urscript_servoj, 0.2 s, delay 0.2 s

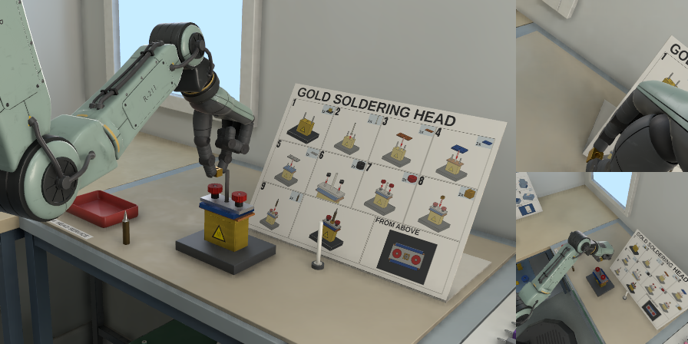R joints -23 9 108 -7 -80 14, 585 211 995, 0 4 -100, 99 15 0, 3, tips 19 40 148, 21 70 150, 8 54 76, -14 51 68. Torso joints 787. Camera -101 -682 1360, 63 71 -32, 76 -65 4
servoj([-0.4040, 0.1507, 1.8836, -0.1283, -1.3956, 0.2482])
rq_move(248)
set_thumb([0.019, 0.040, 0.148])
set_index([0.021, 0.070, 0.150])
set_middle([0.008, 0.054, 0.076])
set_ring([-0.014, 0.051, 0.068])
set_torso([0.787])

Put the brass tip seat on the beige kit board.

servoj([-0.4819, 0.2041, 1.5895, -0.1791, -1.1531, 0.3478])
rq_move(254)
set_thumb([0.021, 0.050, 0.146])
set_index([0.023, 0.060, 0.147])
set_ring([-0.013, 0.051, 0.068])
